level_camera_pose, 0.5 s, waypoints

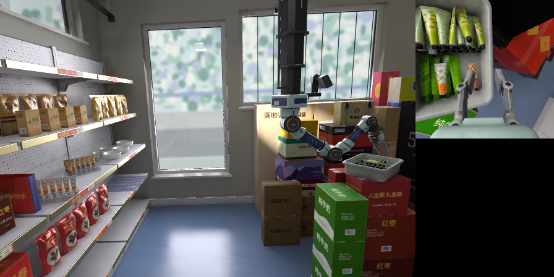R 1160 422 1534, 49 87 -1, 56 -32 -76, 42. Base. Camera 1517, -1 19 98, 100 4 0
R790605634549587499556468424042 B500500500

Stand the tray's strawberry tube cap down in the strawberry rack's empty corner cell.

R790626631509600498565493424042
